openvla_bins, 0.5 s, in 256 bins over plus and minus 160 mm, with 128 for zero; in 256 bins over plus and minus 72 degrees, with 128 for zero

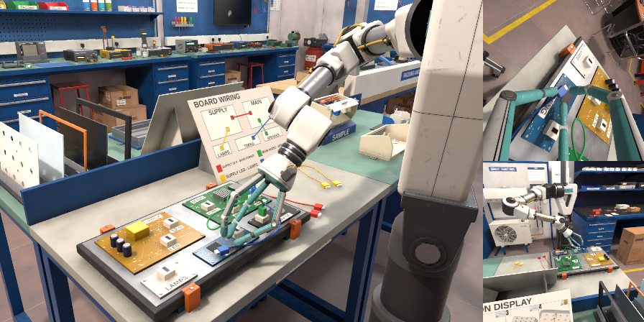R -22 160 802, -60 79 -7, -75 -54 38, 25, tips 0 -18 199, 16 9 199, -17 9 199. Base. Camera 1377, 2 -93 -37

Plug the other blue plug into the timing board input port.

116 142 126 128 128 128 37 128 128 128 128 128 128 128 128 128 128 128 128
